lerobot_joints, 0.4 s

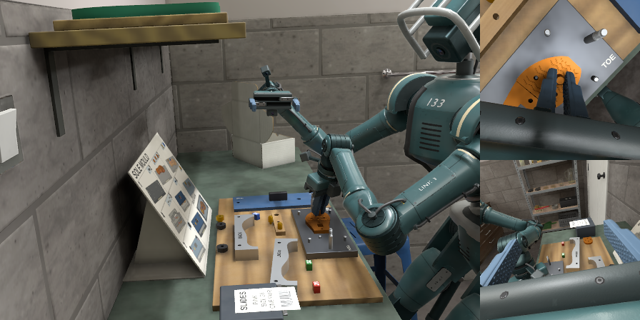R joints 47 29 -4 93 -63 88 -46, 475 -156 340, 0 100 -7, 100 1 6, 110. L joints 54 9 -69 110 -130 95 25, 370 -82 58, 17 -30 -94, -87 -50 0, 10. Torso joints 343. Base. Camera 600 1147 547, -1 -97 -26, -100 3 -5
{"right_j1.pos": 46.5, "right_j2.pos": 29.5, "right_j3.pos": -4.1, "right_j4.pos": 93.1, "right_j5.pos": -63.2, "right_j6.pos": 88.0, "right_j7.pos": -45.8, "right_grip.pos": 100, "left_j1.pos": 54.5, "left_j2.pos": 8.9, "left_j3.pos": -68.6, "left_j4.pos": 109.8, "left_j5.pos": -129.7, "left_j6.pos": 95.1, "left_j7.pos": 25.4, "left_grip.pos": 10, "t1.pos": 342.8, "forward.pos": 0.0, "left.pos": 0.0, "turn_left.pos": 0.0}

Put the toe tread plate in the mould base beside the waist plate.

{"right_j1.pos": 48.3, "right_j2.pos": 31.5, "right_j3.pos": -7.2, "right_j4.pos": 93.9, "right_j5.pos": -65.7, "right_j6.pos": 88.4, "right_j7.pos": -41.2, "right_grip.pos": 61, "left_j1.pos": 54.6, "left_j2.pos": 8.9, "left_j3.pos": -68.5, "left_j4.pos": 109.9, "left_j5.pos": -129.6, "left_j6.pos": 95.2, "left_j7.pos": 25.5, "left_grip.pos": 47, "t1.pos": 342.7, "forward.pos": -0.2, "left.pos": -0.1, "turn_left.pos": 0.0}
